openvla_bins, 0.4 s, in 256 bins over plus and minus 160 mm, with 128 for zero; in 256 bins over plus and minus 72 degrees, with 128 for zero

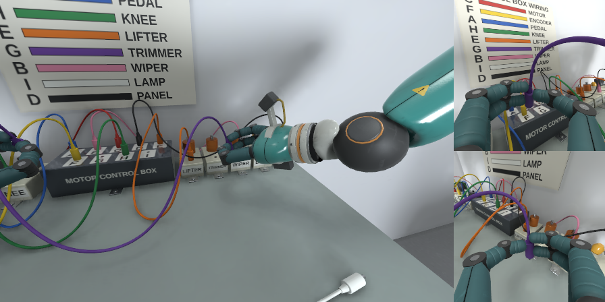R 0 -13 383, -72 -1 69, 62 -47 63, 5, tips 0 -12 129, 12 8 130, -12 12 131. L -327 -17 295, 22 -67 71, 97 25 -6, 6, tips 0 13 129, 12 -9 130, -12 -12 131. Base. Head -7 25. Camera 1062, 0 -91 -42

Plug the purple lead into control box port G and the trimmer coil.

112 120 173 131 165 165 0 128 128 128 128 128 128 128 128 128 156 122 183 97 106 99 0 128 127 126 128 129 127 128 130 127 128 128 128 128 128
